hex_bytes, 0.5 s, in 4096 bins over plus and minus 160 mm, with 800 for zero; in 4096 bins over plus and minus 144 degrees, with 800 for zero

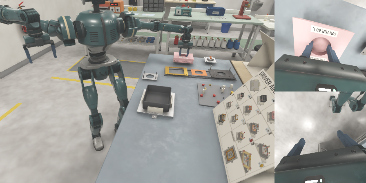R -499 369 866, 0 100 0, 79 0 62, 110. L 385 548 1351, 0 100 -1, 98 -1 -20, 46. Base. Camera 604, 0 56 83, 100 -1 0

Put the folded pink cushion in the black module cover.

8008008008008008000003F96F46318027FE8C18CB800800800
